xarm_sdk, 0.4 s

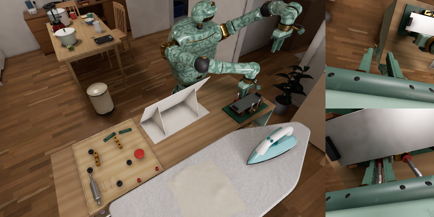R 554 46 54, 0 0 -100, 2 -100 0, 16. L 527 256 305, 0 -1 -100, 0 -100 1, 32. Base. Camera 1094 -809 889, -63 30 -72, 49 87 -6
right.set_servo_cartesian([554.5, 46.0, 54.1, -179.9, 0.3, 1.1])
right.set_gripper_position(127)
left.set_servo_cartesian([527.3, 256.3, 305.0, 179.6, 0.2, 0.2])
left.set_gripper_position(245)
base.move(0.0, 0.0, 0.0)

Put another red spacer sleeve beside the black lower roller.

right.set_servo_cartesian([554.1, 46.5, 53.5, -179.9, 0.3, 1.1])
right.set_gripper_position(204)
left.set_servo_cartesian([527.4, 256.3, 304.9, 179.6, 0.2, 0.2])
base.move(0.0, -0.1, 0.0)
